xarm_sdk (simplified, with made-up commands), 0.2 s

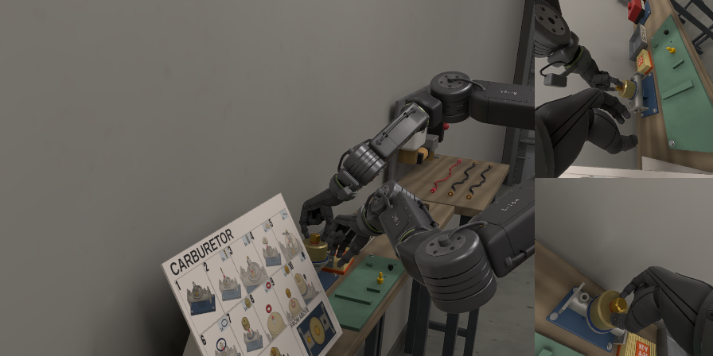R 597 -2 113, -1 0 -100, 100 -9 -1, 15, tips 12 20 104, 14 59 106, 5 36 55, -8 33 50, -18 33 45. L 497 129 128, 44 13 -89, -52 84 -14, 26, tips 12 -20 104, 20 -59 105, 5 -59 105, -8 -34 55, -18 -33 50. Base. Camera 95 1419 661, 39 -88 -27, -91 -42 5
right.set_servo_cartesian([596.7, -1.6, 112.8, -179.3, 0.3, 84.8])
right.set_gripper_position(160)
right.move_thumb(12.5, 19.8, 103.9)
right.move_index(13.6, 59.0, 105.6)
right.move_middle(5.4, 36.3, 54.9)
right.move_ring(-7.8, 32.8, 50.0)
right.move_little(-18.0, 32.7, 44.9)
left.set_servo_cartesian([496.6, 128.6, 128.4, -171.3, 25.6, -144.3])
left.set_gripper_position(274)
left.move_thumb(12.4, -20.1, 104.2)
left.move_index(19.8, -58.7, 105.0)
left.move_middle(4.9, -58.7, 105.2)
left.move_ring(-8.3, -33.9, 55.4)
left.move_little(-18.1, -32.8, 50.0)
base.move(0.0, 0.0, 0.0)

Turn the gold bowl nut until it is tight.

right.set_servo_cartesian([595.4, -2.3, 114.1, -179.3, -0.4, 118.6])
right.set_gripper_position(211)
right.move_thumb(12.6, 17.2, 103.9)
right.move_index(12.6, 62.4, 105.1)
right.move_middle(5.4, 36.3, 60.2)
right.move_ring(-7.8, 33.8, 53.7)
right.move_little(-18.0, 32.7, 47.2)
left.set_servo_cartesian([496.7, 128.5, 128.4, -171.3, 25.7, -144.3])
left.set_gripper_position(272)
left.move_thumb(12.6, -20.0, 104.2)
left.move_index(19.8, -58.3, 105.5)
left.move_middle(4.9, -58.7, 104.7)
left.move_ring(-8.6, -34.0, 55.7)
left.move_little(-17.8, -32.8, 49.4)
